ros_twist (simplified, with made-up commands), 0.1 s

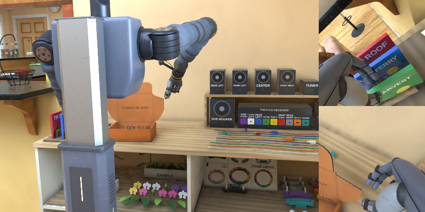R 687 -84 218, -4 37 -93, 99 12 0, 23, tips 15 27 125, 24 65 125, 6 66 125, -10 40 66, -21 39 60. L 536 370 167, 0 0 -100, 1 -100 0, 21, tips 15 -29 125, 24 -65 125, 6 -65 125, -10 -40 66, -21 -39 60. Base. Camera -1089 -504 479, 95 25 -17, 25 -97 -3

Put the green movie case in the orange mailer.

right_twist: {linear: {x: 0.000, y: 0.000, z: 0.000}, angular: {x: 0.00, y: 0.00, z: 0.00}}
right_gripper: {position: 0.024}
right_thumb: {thumb_x: 0.000, thumb_y: 0.000, thumb_z: 0.000}
right_index: {index_x: 0.000, index_y: 0.000, index_z: 0.000}
right_middle: {middle_x: 0.000, middle_y: 0.000, middle_z: 0.000}
right_ring: {ring_x: 0.000, ring_y: 0.000, ring_z: 0.000}
right_little: {little_x: 0.000, little_y: 0.000, little_z: 0.000}
left_twist: {linear: {x: -0.003, y: -0.002, z: -0.076}, angular: {x: 0.00, y: 0.00, z: 0.00}}
left_gripper: {position: 0.016}
left_thumb: {thumb_x: 0.000, thumb_y: -0.012, thumb_z: 0.004}
left_index: {index_x: -0.004, index_y: 0.021, index_z: -0.005}
left_middle: {middle_x: 0.000, middle_y: 0.019, middle_z: -0.005}
left_ring: {ring_x: 0.000, ring_y: 0.000, ring_z: 0.000}
left_little: {little_x: 0.000, little_y: 0.000, little_z: 0.000}
cmd_vel: {linear: {x: 0.000, y: 0.000}, angular: {z: 0.00}}
